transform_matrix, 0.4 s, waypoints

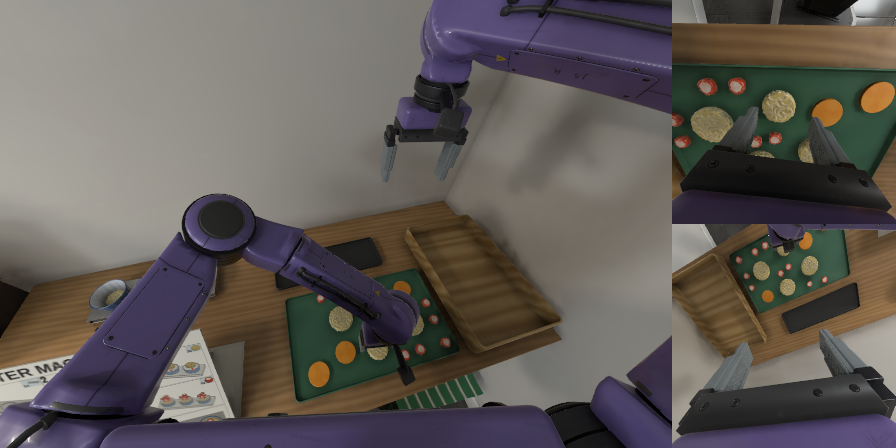R 467 -161 1278, 0 0 -100, 0 100 0, 94. L 267 -117 893, 0 1 -100, -5 100 1, 70. Base. Head -2 49. Camera 128 -4 1531, 65 -3 -76, -4 -100 0
right matrix: -1.000 -0.001 0.001 0.467 -0.001 1.000 0.001 -0.161 -0.001 0.001 -1.000 1.278; gripper: 0.094
left matrix: -0.999 -0.051 -0.002 0.267 -0.051 0.999 0.012 -0.117 0.002 0.012 -1.000 0.893; gripper: 0.070
base: 0.000 0.000 0.000
head: -0.039 0.860

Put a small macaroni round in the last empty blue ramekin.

right matrix: -1.000 -0.002 0.001 0.467 -0.002 1.000 0.001 -0.160 -0.001 0.001 -1.000 1.278
left matrix: -0.999 -0.049 0.000 0.268 -0.049 0.999 0.002 -0.125 0.000 0.002 -1.000 0.853
